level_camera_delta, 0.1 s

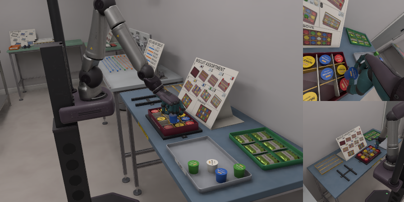R 62 515 1209, 2 100 1, 88 -1 -47, 22, tips 17 21 107, 17 71 108, 6 45 65, -10 42 58, -22 41 52. Base. Camera 1460, -3 34 94, 100 7 0

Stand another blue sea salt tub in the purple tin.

R491500585501500500485t500503499i501495498m500500500r500500500l501499500
